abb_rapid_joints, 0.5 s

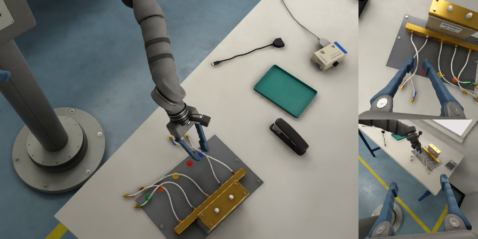R joints 86 53 -47 142 -126 95 -4, 425 -91 367, 58 54 -61, 80 -53 28, 124. L joints 94 29 -114 61 -116 55 35, 806 274 70, 55 6 -83, 11 -99 0, 26. Camera 1066 -107 1133, -33 34 -88, 69 73 3
T_ROB_R: MoveAbsJ [85.7,53.1,-46.7,141.5,-126.3,95.2,-3.6], vmax, fine, tool0;
T_ROB_R: g_MoveTo 124.0;
T_ROB_L: MoveAbsJ [94.4,28.5,-114.5,61.2,-116.1,54.9,35.1], vmax, fine, tool0;
T_ROB_L: g_MoveTo 26.0;

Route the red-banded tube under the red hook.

T_ROB_L: g_MoveTo 0.0;
